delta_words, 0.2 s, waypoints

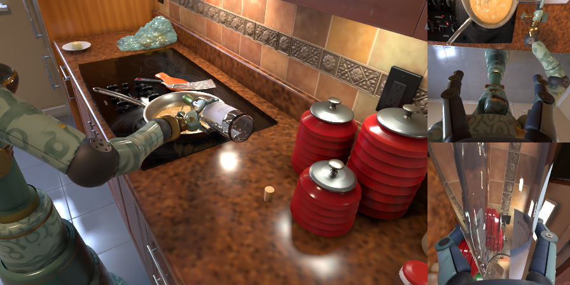R 12 428 716, 86 0 51, -10 -98 16, 65, tips 0 -39 95, 0 37 97. L -234 120 751, 0 100 0, 51 0 -86, 83, tips 0 50 96, 0 -49 97. Camera 586, 1 59 81, 100 -1 0

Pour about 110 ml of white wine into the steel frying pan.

R up 2 tipnear 1 close 15t500547483i500443468 L right 0 tipaway 0
